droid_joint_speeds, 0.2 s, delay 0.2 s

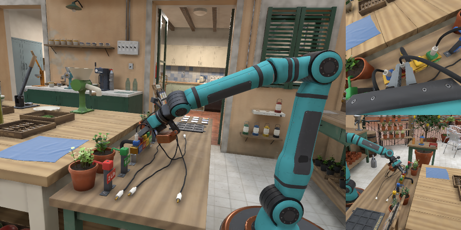R joints 1 -9 122 -42 29 -123, 683 -82 113, 66 -34 -67, -46 -89 0, 12. Camera 581 793 382, -3 -98 -20, -100 2 6

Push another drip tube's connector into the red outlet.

[0.00, -0.02, -0.05, 0.08, 0.07, -0.11, 1.00]
